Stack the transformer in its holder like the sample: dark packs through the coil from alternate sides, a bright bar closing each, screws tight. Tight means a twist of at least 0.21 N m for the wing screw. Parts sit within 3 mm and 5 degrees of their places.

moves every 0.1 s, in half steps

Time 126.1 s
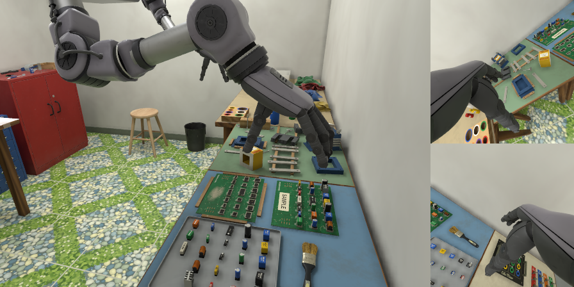C523 R526548355500600500596500473096t515488623i526605624m505606625r484606622l460602603e433517399 L498559570500600500404500527096t515512623i526395624m505394625r484394622l460398603e425472630

hold
R497502499
R492506496498502501500
R481512494498504501500
R469518490497508503500
R456524484495510504500
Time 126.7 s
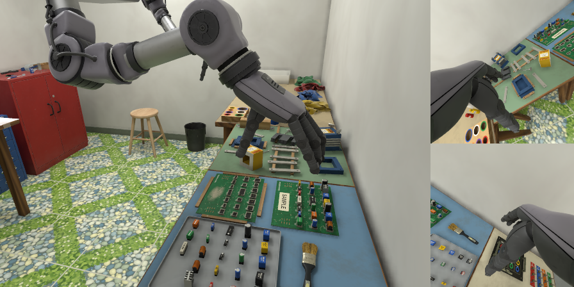C523 R522551354499600498595500470096t515488623i526605624m505606625r484606622l460602603e429518399 L498559570500600500404500527096t515512623i526395624m505394625r484394622l460398603e425472630

R444530482492512503500
R432534482491514503500
R424534483489514504500
R417530483489512504500
R414528487488512502500
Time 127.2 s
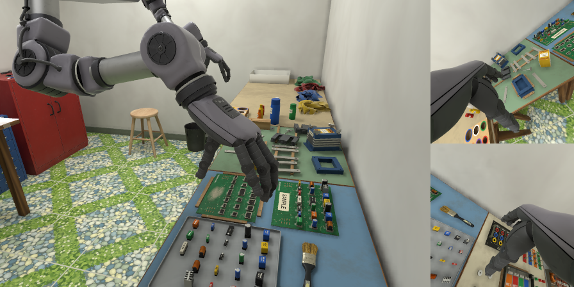C523 R503559349495599490591500458096t515488623i526605624m505606625r484606622l460602603e410521397 L498559570500600500404500527096t515512623i526395624m505394625r484394622l460398603e425472630

R408526493488512502500
R407520502488508502500
R410514510487504500500
R411510520489502500500
R415504531491500499500
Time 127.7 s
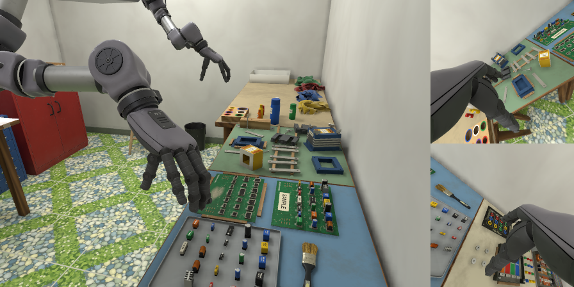C523 R478564351493597479588496452096t515488623i526605624m505606625r484606622l460602603e381515396 L498559570500600500404500527096t515512623i526395624m505394625r484394622l460398603e425472630

R423500539495496498500
R431498549499492498500
R434494558504490499500
R439492567506488498500
R445490571508488497500
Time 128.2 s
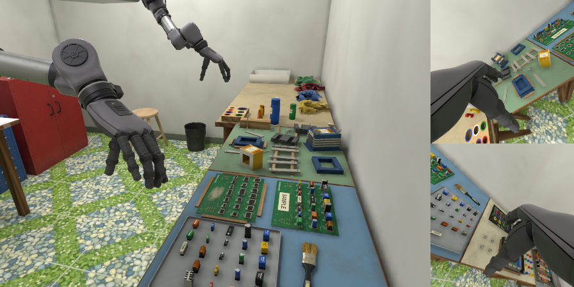C523 R459563366497597477591493459096t515488623i526605624m505606625r484606622l460602603e358499393 L498559570500600500404500527096t515512623i526395624m505394625r484394622l460398603e425472630

R450490574512488498500
R453490575515488499500
R458488573515490501500
R463488569517490500500
R466488566517490500500
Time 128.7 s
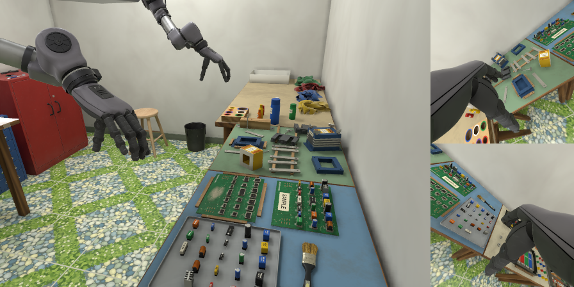C523 R447559387501599489595496468096t515488623i526605624m505606625r484606622l460602603e348482389 L498559571500600500404500527096t515512623i526395624m505394625r484394622l460398603e425472630

R471488555515492501500
R480490544511496502500
R485492533510496503500
R489496523507498502500
R495498510
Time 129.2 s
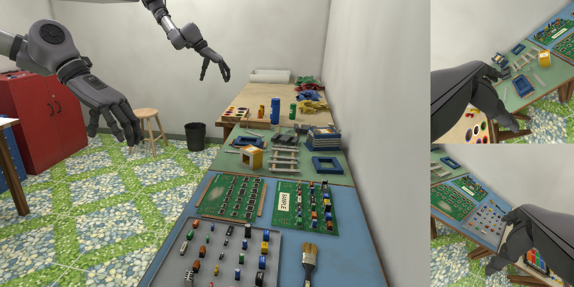C523 R441557398500600499596500473096t515488623i526605624m505606625r484606622l460602603e345475387 L498559570500600500404500527096t515512623i526395624m505394625r484394622l460398603e425472630

hold
hold
hold
R500504500e509492484 L500504500e500504500
R500516500e509504484 L500516500e500516500
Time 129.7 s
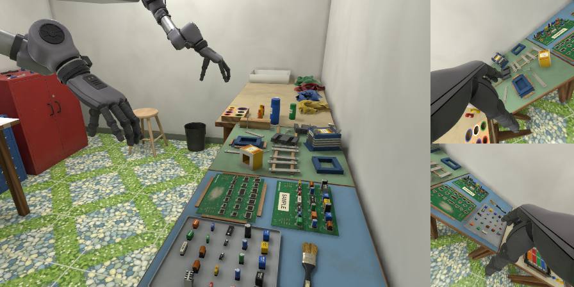C523 R441557399500600500596500472096t515488623i526605624m505606625r484606622l460602603e346475387 L498559571500600500404500527096t515512623i526395624m505394625r484394622l460398603e425473630

R499532498e504528494 L499532498e500532500
R501546502e489558521 L500544500e474564488
R501554502e477582547 L500554500e449592472
R501552502e483574540 L499552498e459582475
R502550499e494558517 L500548500e483562487
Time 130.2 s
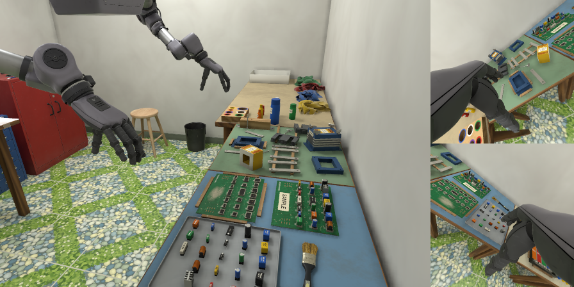C523 R441569399500600500596500473096t515488623i526605624m505606625r484606622l460602603e343490393 L497572570500600500404500527096t515512623i526395624m505394625r484394622l460398603e417490626

R502542499e502540499 L502542499e500542500
R500538500e505532490 L502540499e509532507
R501532502e518508457 L500532500e544500527
R501516502e524488449 L500516500e556476531
R503504501e513488476 Le528482513
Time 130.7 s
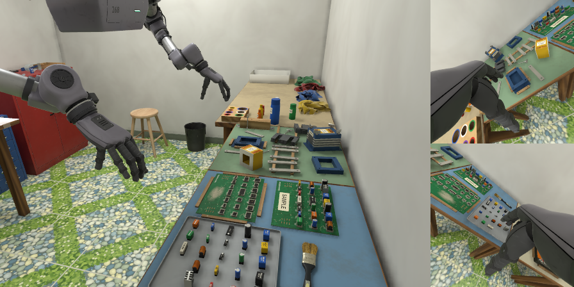C523 R441578399500600500596500473096t515488623i526605624m505606625r484606622l460602603e346496386 L498581570500600500404500527096t515512623i526395624m505394625r484394622l460398603e424495630

Re501496497 Le503494501
R497502499500500500500 Le497500499
hold
Lt500499500i500501500m500501500r500501500
Lt500496501i500504501m500504500r500504500l501503502
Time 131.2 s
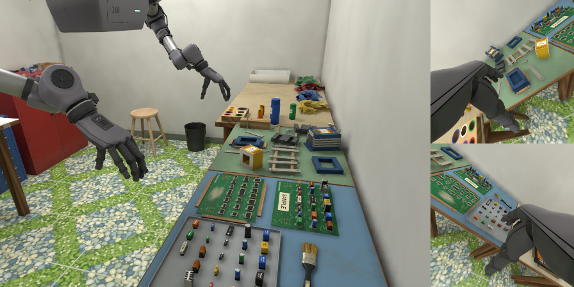C523 R441578399500600500596500473096t515488623i526605624m505606625r484606622l460602603e346496387 L498581570500600500404500527096t515512623i526395625m505394625r484394622l460398603e425494630

Lt500493501i499507501m500508500r501507500l501505503
Lt500491501i499509501m500510500r501510500l502508504
Lt500490500i499510500m500511500r501511500l502508504
Lt500495500i500504500m500505500r500505500l501504502
Lt500495500i500503500m500505500r500505500l501504501
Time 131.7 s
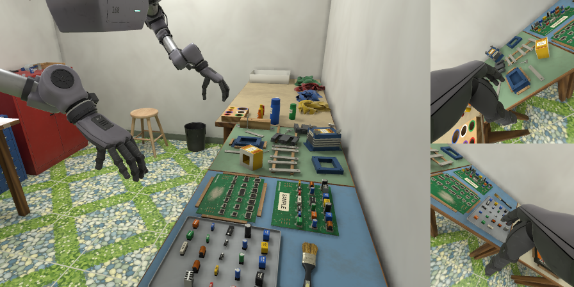C523 R441578399500600500596500473096t515488623i526605624m505606625r484606622l460602603e346496387 L498581570500600500404500527077t515500624i525408626m505407625r485407622l462408608e425494630

Li500501500m500501500r500504500l501503501
Lt500489501i500505500m500503500
Lt500498500i500501500r500501500
Lt500499500m500501500
Lt500504500i500500499m500501500
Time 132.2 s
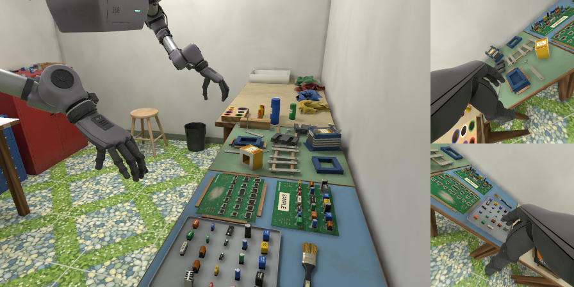C523 R441578399500600500596500473096t515488623i526605624m505606625r484606622l460602603e346496387 L498581570500600500404500527069t515494625i524410626m505410625r485410622l464413610e425494630

Lt500502500i500501500
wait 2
B501499500
B504493500
B511483500
B518471500
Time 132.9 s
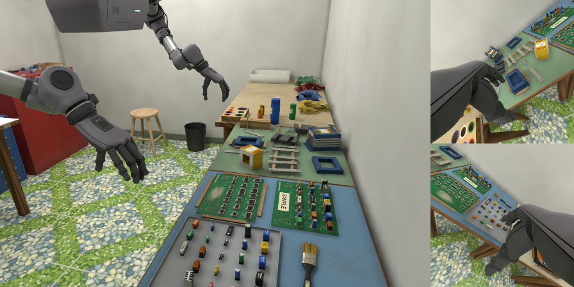C523 R442579396500600500596500473096t515488623i526605624m505606625r484606622l460602603e347496383 L498581567500600500404500527070t515496625i524411626m505410625r485410622l464413610e426494626

B523462501
B528455501
B532450501
B533447501
B533447501
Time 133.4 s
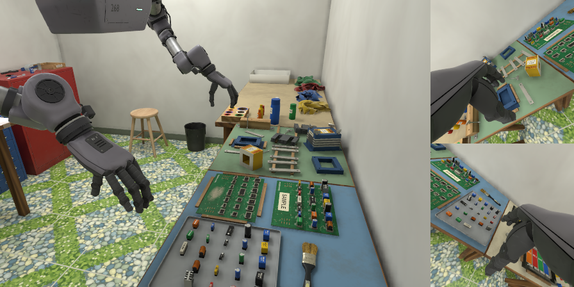C523 R451578367500600500596500473096t515488623i526605624m505606625r484606622l460602603e355496355 L507581539500600500404500527070t515496625i524411626m505410625r485410622l464413610e434494598

B532448501
B529454500
B525461500
B519469501
B514477501
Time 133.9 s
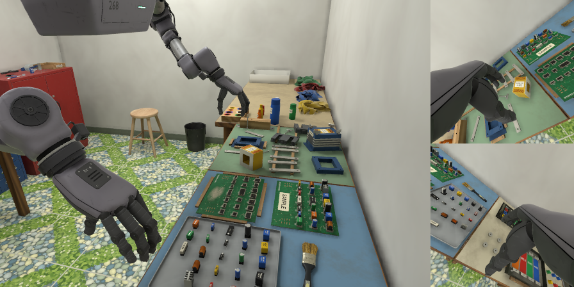C523 R459578340500600500596500473096t515488623i526605624m505606625r484606622l460602603e364496327 L515581512500600500404500527070t515496625i524411626m505410625r485410622l464413610e442494571

B508487500
hold
hold
hold
hold
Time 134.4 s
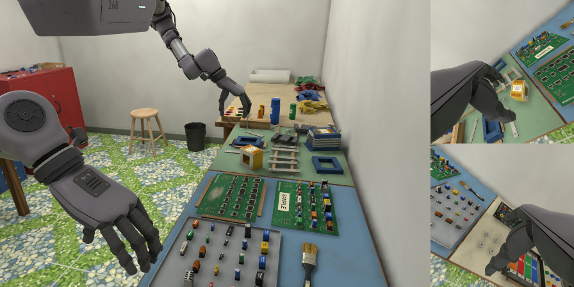C523 R460578336500600500596500473096t515488623i526605624m505606625r484606622l460602603e365496324 L516581508500600500404500527070t515496625i524411626m505410625r485410622l464413610e443494568

hold
hold
L507502502502492499500
L512506498502486499500
L513516489498478501500
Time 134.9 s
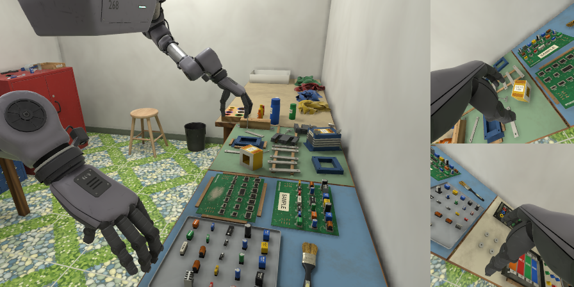C523 R460578336500600500596500473096t515488623i526605624m505606625r484606622l460602603e365496324 L517581508500600501402500521070t515496625i524411626m505410625r485410622l464413610e433504561

L521526488500470500500
L527538486500460500500
L530546483500452500500
L534550483502446499500
L534554483502442499500
